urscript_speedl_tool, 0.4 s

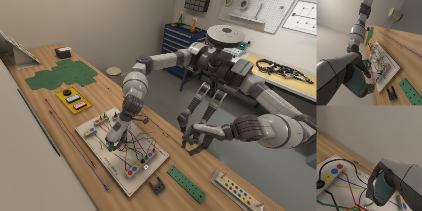R -139 690 412, -2 100 -1, -68 -2 -73, 0, tips 24 51 134, 28 65 135, 9 56 79. L 197 552 341, -48 79 -37, 73 13 -67, 10, tips 22 -36 153, 23 -79 155, 8 -54 93. Base. Camera 777, 7 67 74, 99 -11 0

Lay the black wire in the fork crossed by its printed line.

speedl(in_tool([-0.063, 0.055, 0.112, 0.00, 0.00, 0.00]), a=5) # right
rq_move(255) # right
set_thumb([0.000, 0.000, 0.000]) # right
set_index([0.000, 0.000, 0.000]) # right
set_middle([0.000, 0.000, 0.000]) # right
speedl(in_tool([0.000, 0.000, 0.000, 0.00, 0.00, 0.00]), a=5) # left
rq_move(233) # left
set_thumb([0.000, 0.000, 0.000]) # left
set_index([0.000, 0.000, 0.000]) # left
set_middle([0.000, 0.000, 0.000]) # left
set_base([0.000, 0.000, 0.000])
